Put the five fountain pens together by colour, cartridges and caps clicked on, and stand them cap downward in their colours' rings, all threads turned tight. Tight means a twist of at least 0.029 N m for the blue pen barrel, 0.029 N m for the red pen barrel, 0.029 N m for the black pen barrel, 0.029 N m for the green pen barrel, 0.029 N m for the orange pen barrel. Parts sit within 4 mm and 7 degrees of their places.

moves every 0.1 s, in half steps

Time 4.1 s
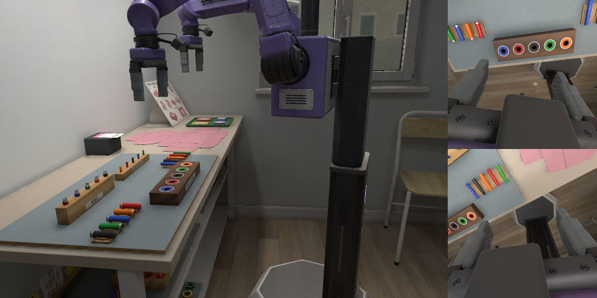C515 R469510579500600500545500589094e550447601 L448524479500600500545500589094e522433496

hold
R500494500 L500494500
R500482500e500482500 L500482500e500482500
R500466500e500466500 L500466500e500466500
R500460500e500456500 L500460500e498456501
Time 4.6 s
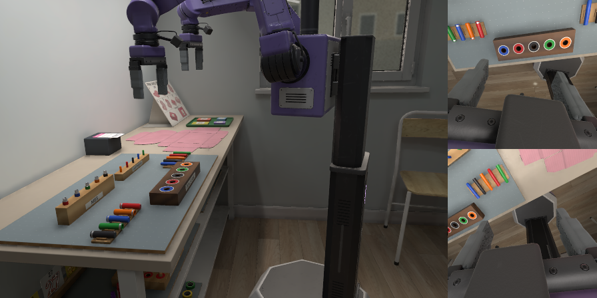C515 R469507579500600500545500589094e550445601 L448521479500600500545500589094e523431496

R502468499e500464500 L503468501e498464501
hold
R500494500
hold
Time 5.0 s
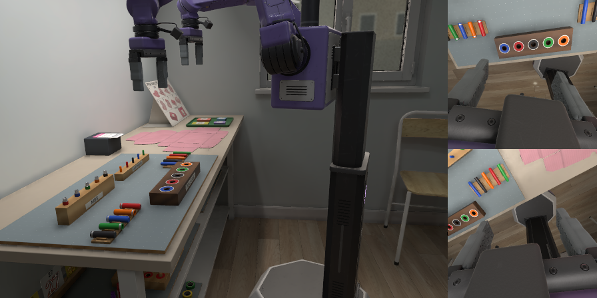C515 R469503579500600500545500589094e550440601 L448517479500600500545500589094e522426496

hold
hold
L500498500
hold
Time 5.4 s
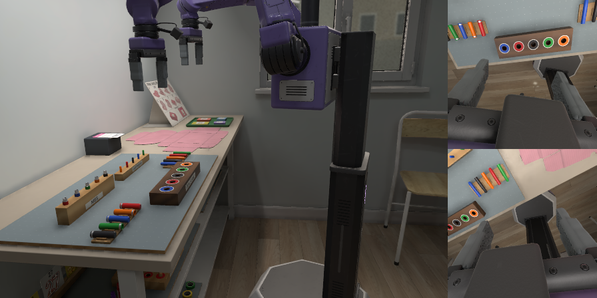C515 R469503579500600500545500589094e550440601 L448517479500600500545500589094e522426496

B500500503
B500500508
B500500515
B500500522
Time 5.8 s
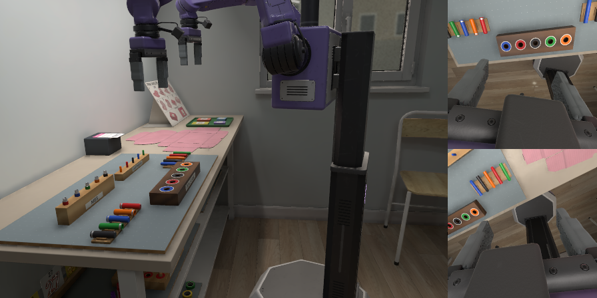C515 R468503577500600500543500590094e549440601 L450517475500600500543500590094e523426495

R501500497 L501500497 B500500528
B500500535
B500500541
L502500499 B500500547
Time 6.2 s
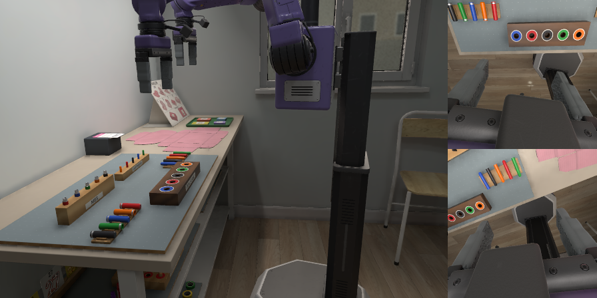C515 R465503565500600500534500594094e543440597 L456517462500600500534500594094e527426489

B500500552
B500500558
R501500497 L502500499 B500500563
B500500568
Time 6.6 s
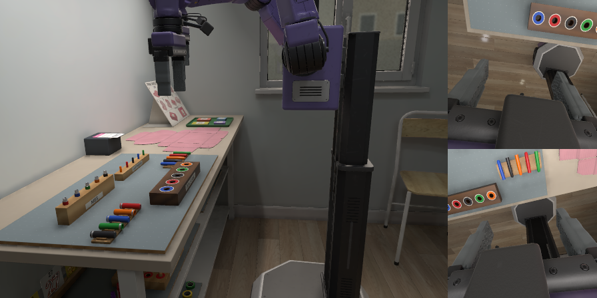C515 R461503545500600500518500598094e534440590 L470517443500600500518500598094e535426481

B500500572
L502500499 B500500577
B500500581
B500500584
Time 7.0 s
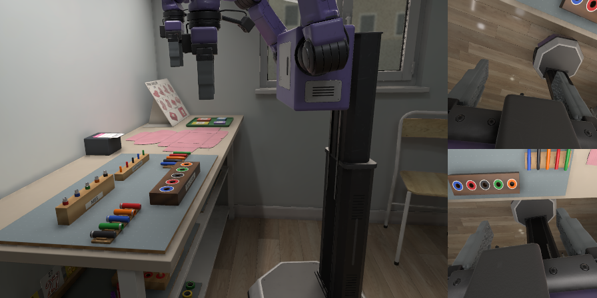C515 R462503518500600500497500600094e524440579 L493517420500600500497500600094e547426472

B500500586
L502498499 B500500589
B500500591
B500500593
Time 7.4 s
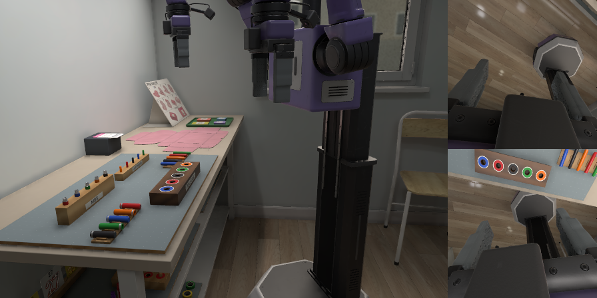C515 R470503489500600500473500596094e515440563 L524517402500600500473500596094e564426465

R502498499 B500500593
B500500594
L501500502 B500500594
B500500594
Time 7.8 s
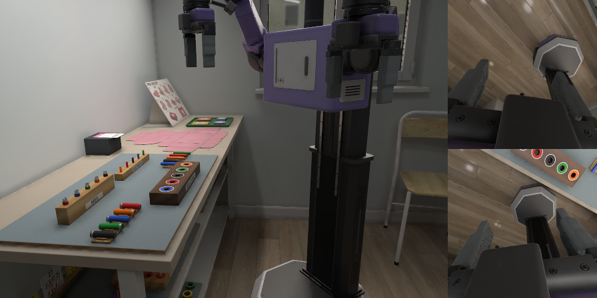C515 R486503462500600500449500586094e510440544 L560517391500600500449500586094e582426463

B500500593
B500500592
B500500590
B500500587
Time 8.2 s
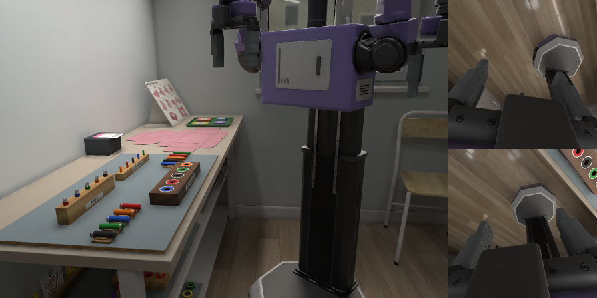C515 R507503440500600500429500570094e510440525 L597517389500600500429500570094e601426465

B500500584
B500500581
B500500577
R498500501 B500500573
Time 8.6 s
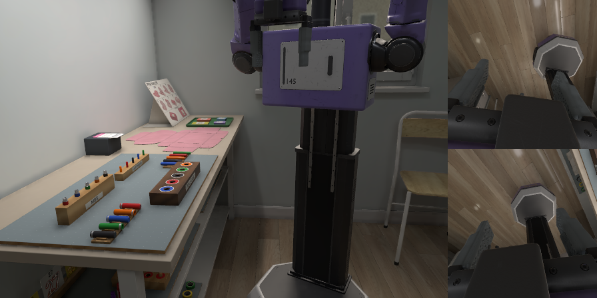C515 R530503425500600500415500553094e515440509 L629517396500600500415500553094e616426470

B500500568
B500500564
L497500499 B500500558
B500500553
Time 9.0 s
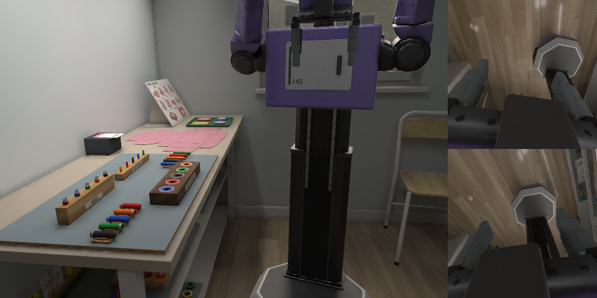C515 R550503418500600500407500538094e520440497 L652517406500600500407500538094e627426477

R498500501 B500500547
B500500542
R497500502 B500500535
B500500529
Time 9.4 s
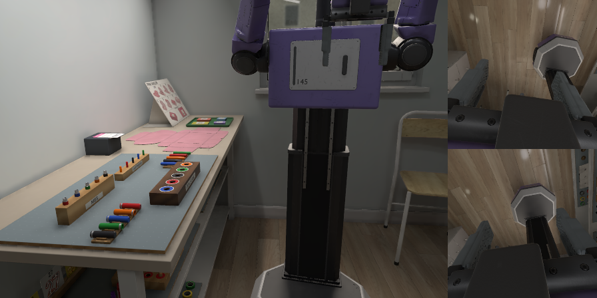C515 R563503415500600500404500527094e525440490 L666517414500600500404500527094e634426483

L497498499 B500500522
B500500516
R497498499 L496498498 B500500508
L497500499 B502500503
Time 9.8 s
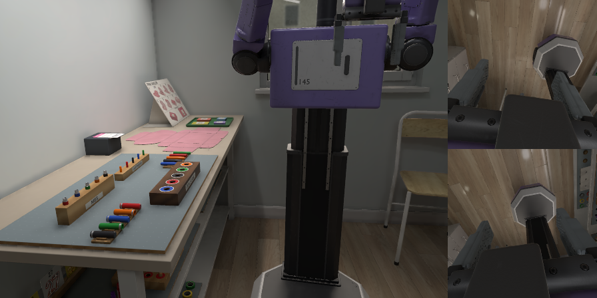C515 R568503414500600500403500523094e527440488 L670517417500600500403500523094e636426485

B511500500
B523500500
B538500499
B549500499
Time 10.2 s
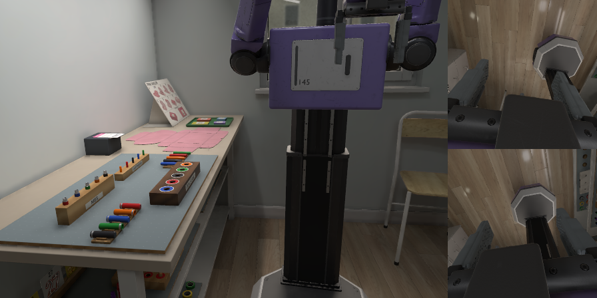C515 R565502406500600499403500524094e525440480 L668517408500600499403500523094e635426478

B559500499
B565500500
B570500500
B570500500
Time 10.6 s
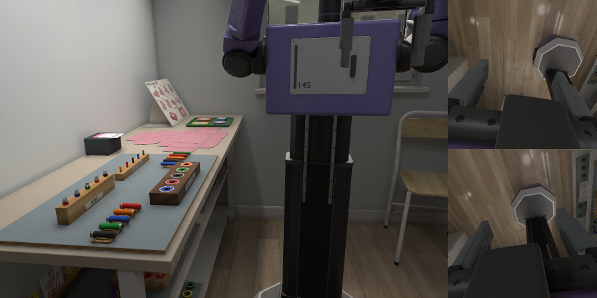C515 R559503379500600500403500524094e520440456 L662517382500600500403500524094e629426453

B568500500
B562500500
B555500500
B544500500
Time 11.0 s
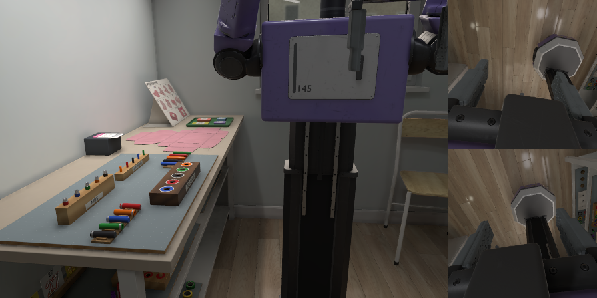C515 R553503355500600500403500524094e514440431 L656518358500600500403500524094e623426429

B531500500
B517500500
B506500498
B500500494
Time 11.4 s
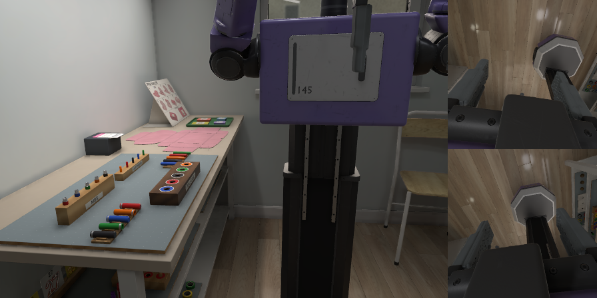C515 R551503349500600500403500524094e511440423 L654517352500600500403500524094e620426420

B499500486
B500500477
R495502496 L495500496 B500500469
B500500462
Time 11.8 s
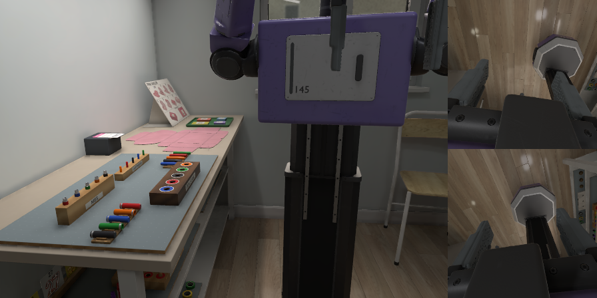C515 R543503351500600500405500530094e509440426 L646517347500600500405500530094e618426418

L496500498 B500500455
B500500448
B500500442
R498500501 B500500436
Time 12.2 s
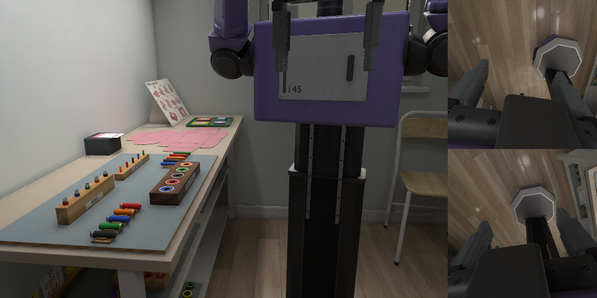C515 R526503356500600500410500544094e503440435 L627517337500600500410500544094e610426411

L497500499 B500500430
B500500425
B500500420
R498500504 L498498501 B500500417
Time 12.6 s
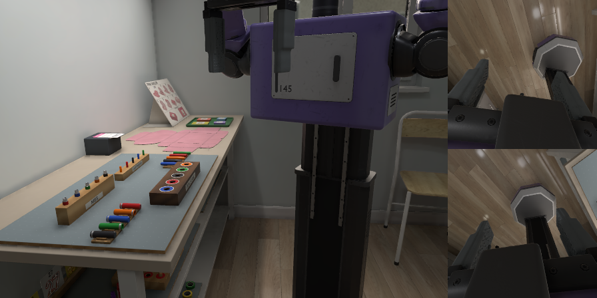C515 R503503367500600500421500562094e497440449 L598517327500600500421500561094e597426404

L498498501 B500500413
B500500411
B500500409
B500500408
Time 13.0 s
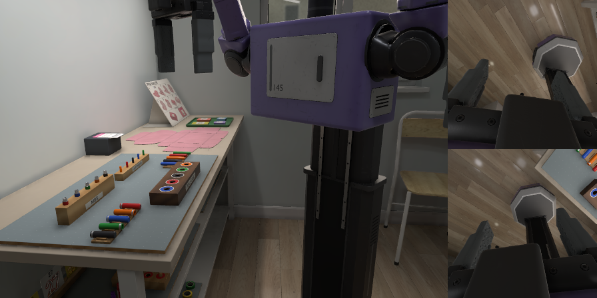C515 R479503386500600500439500579094e494440466 L561517324500600500438500579094e580426399

B500500407
R501498502 B500500407
B500500408
B500500410
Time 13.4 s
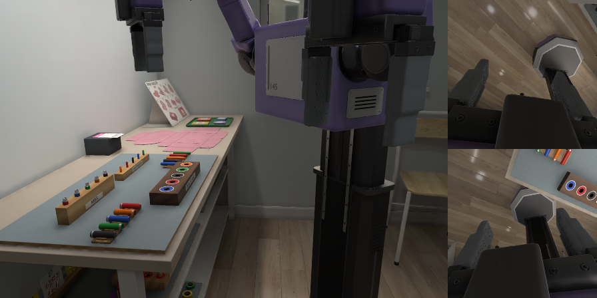C515 R461503412500600500460500592094e495440485 L525517331500600500460500592094e561426398

B500500412
B500500415
B500500419
B500500423
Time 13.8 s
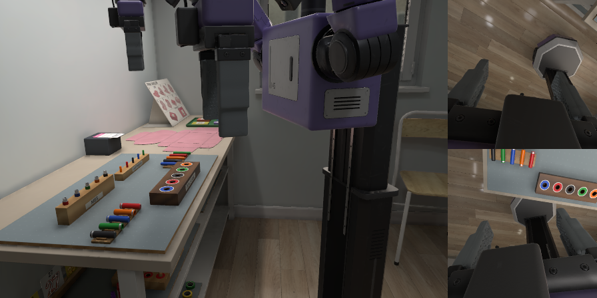C515 R450503438500600500483500598094e501440502 L493517345500600500483500598094e544426402

B500500428
B500500433
R502500499 L502500499 B500500440
B500500446
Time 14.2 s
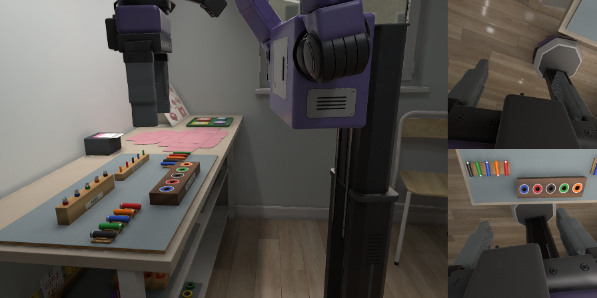C515 R446503460500600500501500600094e508440514 L472517360500600500501500600094e532426408

B500500452
L502500499 B500500459
B500500467
R501500497 L502500499 B500500475
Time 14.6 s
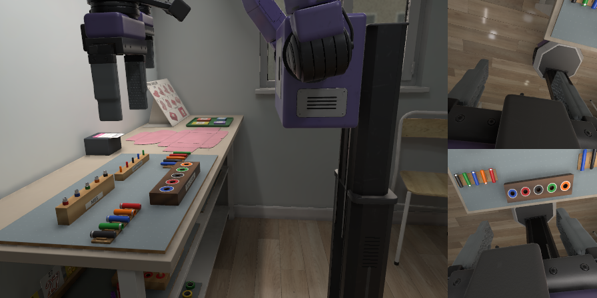C515 R446503473500600500511500599094e513440521 L461517371500600500511500599094e525426412

B500500482
L502500496 B500500490
hold
hold
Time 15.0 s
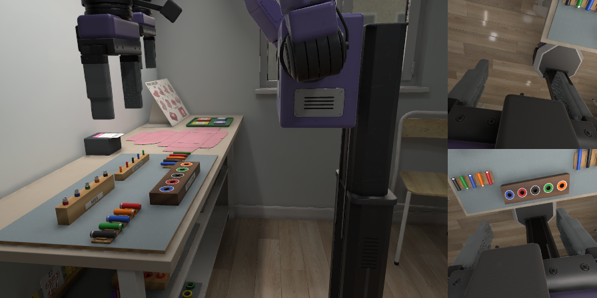C515 R446503476500600500514500599094e515440522 L458517373500600500514500599094e523426414

hold
hold
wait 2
Le484506530
Le465514559
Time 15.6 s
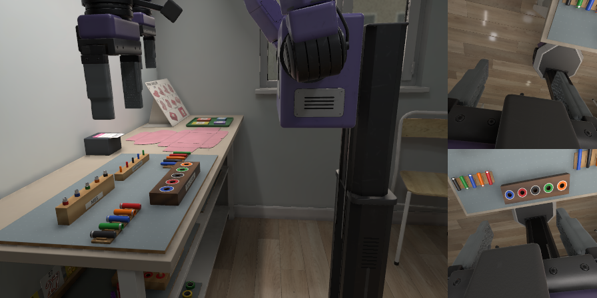C515 R446503475500600500514500599094e515440522 L458517373500600500514500599094e522426414

Le450524584
Le445534587
Le444542585
L498500504500506500460e455536563
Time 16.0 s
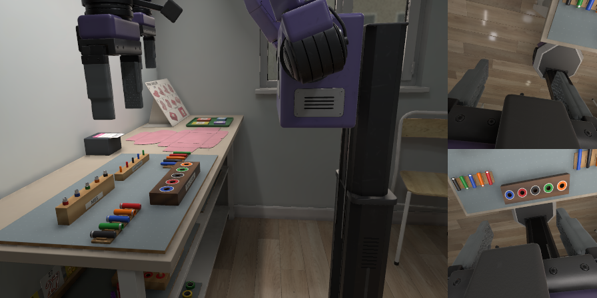C515 R446503475500600500514500599094e515440522 L458517373500600500514500599094e514431428

L496502508499514498460e476520533
L492504513501524497460e492506510
L488506518499530496472e498500501
L485508522499538496500e498502501
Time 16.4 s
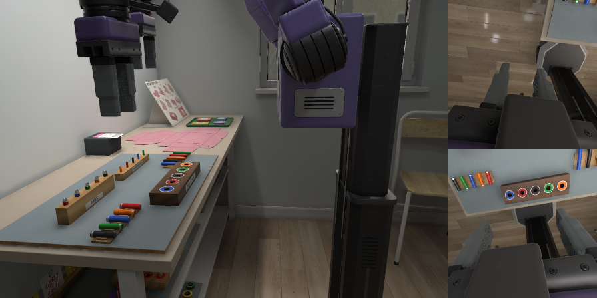C515 R446503475500600500514500599094e515440522 L457518375501600500524500597025e511434432

L482508527497542495500
L483510528497546495500
L481508529497548495500
L483510528497548495500
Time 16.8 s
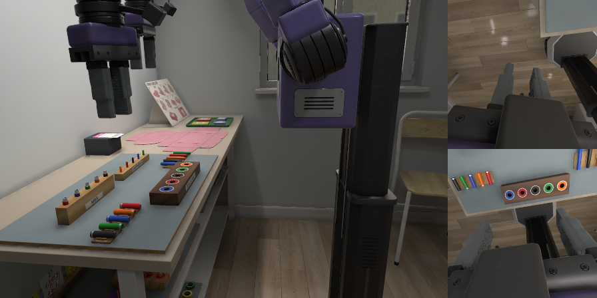C515 R446503475500600500514500599094e515440522 L454519379504600497548500588026e511434433

L481508529498550497500
L483510528497548495500
L481510529497548495500e504496495
L483510528495548496500e506494491
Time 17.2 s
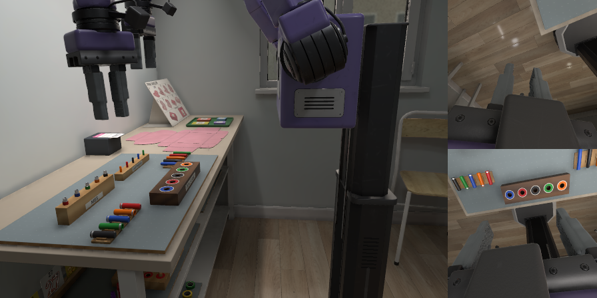C515 R446503475500600500514500599094e515440522 L451521384506600494571500571026e511434433

L482510531495548496500
L484510530496550498500
L484510530495548496500
L482512531496548498500e507492488
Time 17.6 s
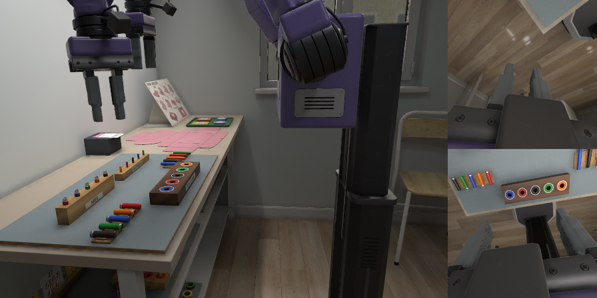C515 R446503475500600500514500599094e515440522 L448523389506599490588500548026e512434432

L482512531493548497500e508492487
L482512531494548499500e508492490
L485510532494550499500
L484510534494548499500
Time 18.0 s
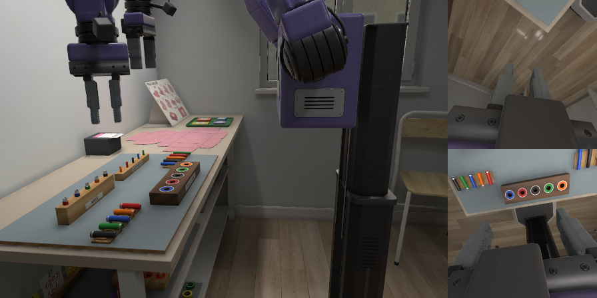C515 R446503475500600500514500599094e515440522 L445525394503599485598500522026e513433431

L484512534493548500500e505502516
L484512534493548500500e505506523
L485514536493548500500
L487514538493548500500
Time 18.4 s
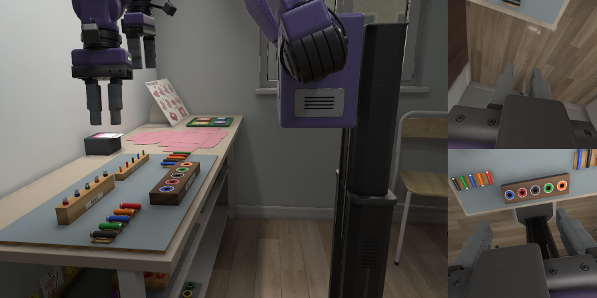C515 R446503475500600500514500599094e515440522 L443527400499598481600500494026e513433434

L488514539494548502500
L488514539494548502500
L489514541493548504500
L490516543492548503500
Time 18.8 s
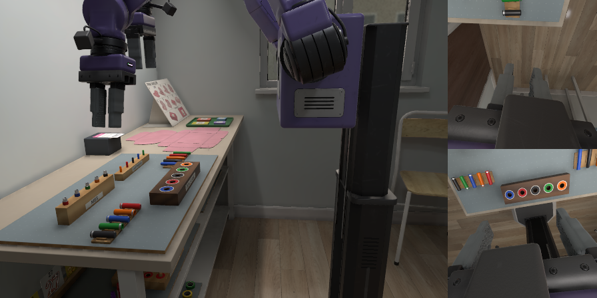C515 R446503475500600500514500599094e515440522 L441529406492597478594500466026e515433435

L491518544493548504500
L493518548493548504500e512498511
L496520548493548504500e515498512
L499522549494548506500e515498512
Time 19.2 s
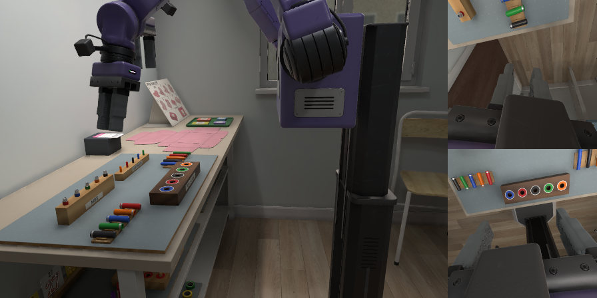C515 R446503475500600500514500599094e515440522 L439532414484596477581500442026e517433437

L501524549494548506500e513498506
L500528548493548507500
L501534545494548509500
L500540540494548509500
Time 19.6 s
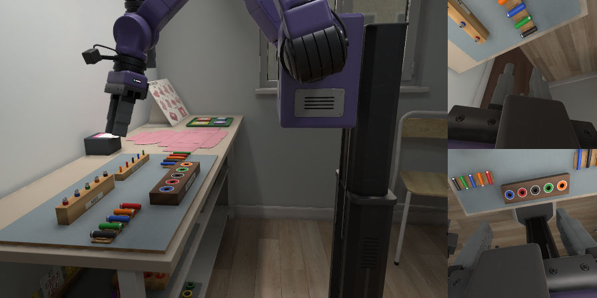C515 R446503475500600500514500599094e515440522 L439537422474594479562500422026e519433438

L501548538495548511500
L500554533495548511500
L498560530496548512500
L499568527496548512500
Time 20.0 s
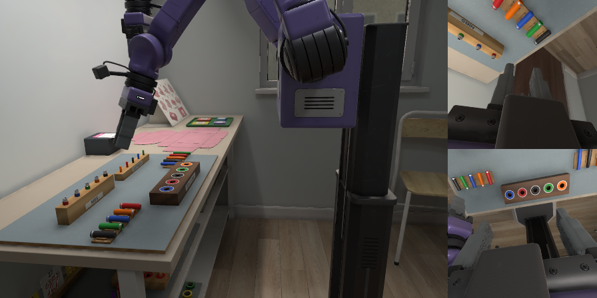C515 R446503475500600500514500599094e515440522 L439546428463592485538500408026e516433438

L498576526497546514500
L498584523497546514500
L497594521498546516500
L498602518498546518500e417558509
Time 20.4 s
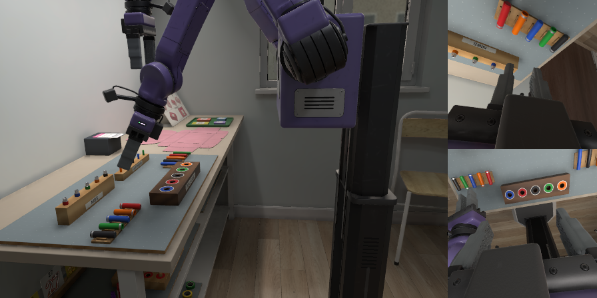C515 R446503475500600500514500599094e515440522 L439559432453588494512500401026e507438438

L498612516499544520500
L499606510500538519500
L499592506503530515500
L499566503502518511500
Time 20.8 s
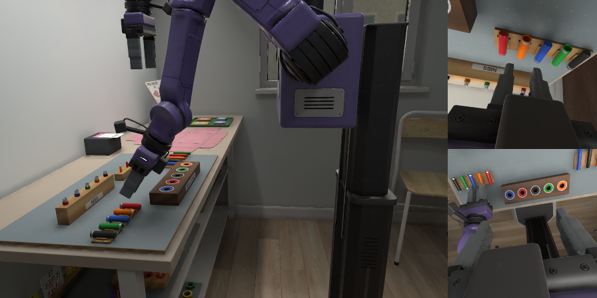C515 R446503475500600500514500599094e515440522 L438577434445583506489500401026e493451440

L500536500
hold
hold
hold
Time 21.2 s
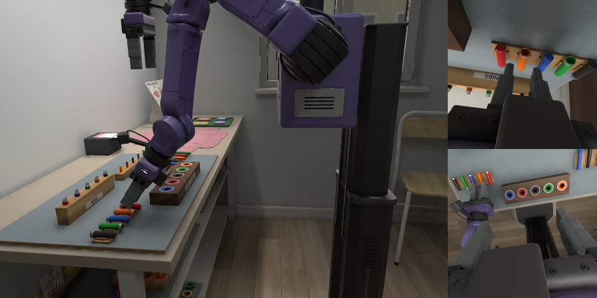C515 R446503475500600500514500599094e515440522 L438581434443582509485500401026e489456441

hold
L498480494499500491500
L496456486497500485500
L492420477497500473500e539418417
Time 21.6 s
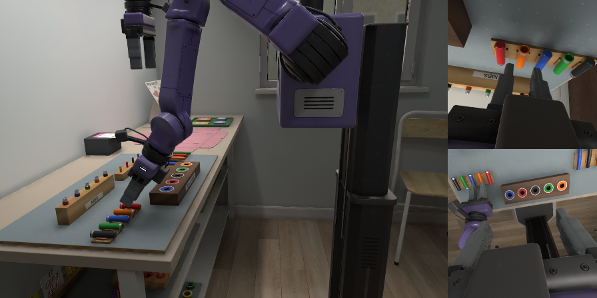C515 R445503475500600500514500599094e515440522 L438579434446584508485500401026e490452439

L491398468495500467500e550406376
L488380460494500461500e556412334
L489374457492500459500e556434312
L487370456493500457500e552462324
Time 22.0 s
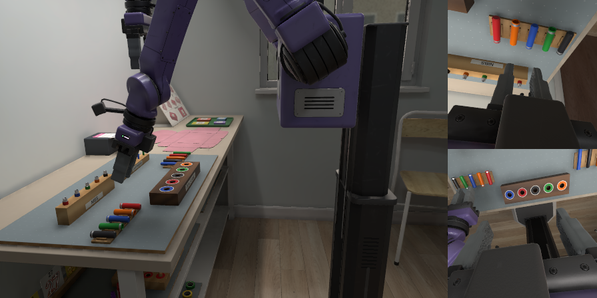C515 R446503475500600500514500599094e515440522 L436561428463593506485500401026e499438415

L487370456493500457500
L488370460493500457500
L490376463494500458500
L493408471495500463500
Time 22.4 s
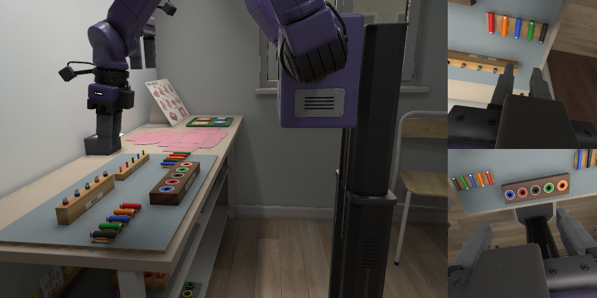C515 R446503475500600500514500599094e515440522 L434540421486599502485500401026e505436396

L496446479497500471500
L499480488497500481500
hold
hold
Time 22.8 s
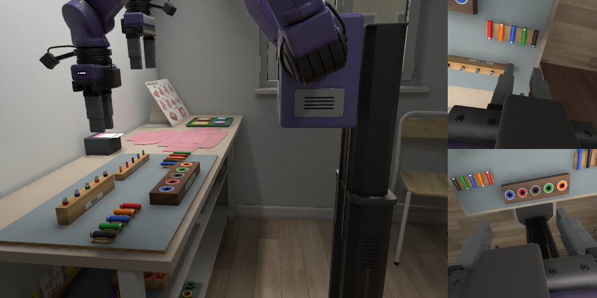C515 R445503475500600500514500599094e515440522 L434533418500600500485500401026e504437394

hold
hold
hold
L501502502502502499500
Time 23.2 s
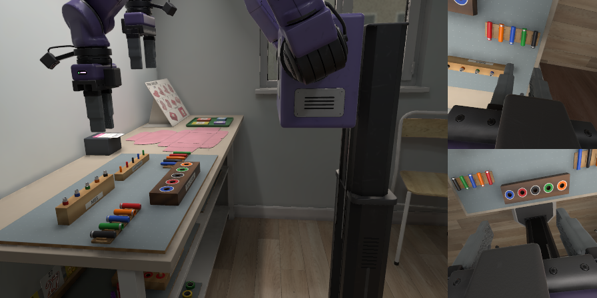C515 R446503475500600500514500599094e515440522 L434533418500600500485500401026e504437394

L507508510502504496500
L517518525503508491500e483518482
L529528541502512484500e471532467
L537532552504516481500e460550447
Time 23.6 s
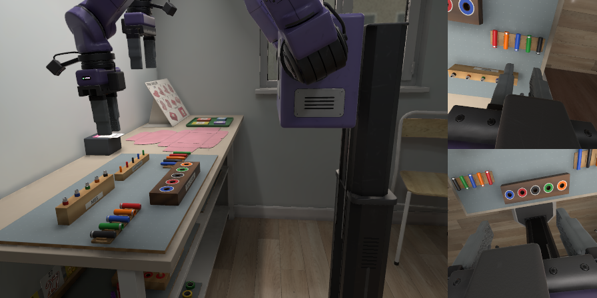C515 R446503475500600500514500599094e515440522 L437536423506600501480502402026e501440392

L540532557503518479500e454566437
L534522552505518482500e454582427
L524510539502514489500e462592420
L508496519503508498500e471600416
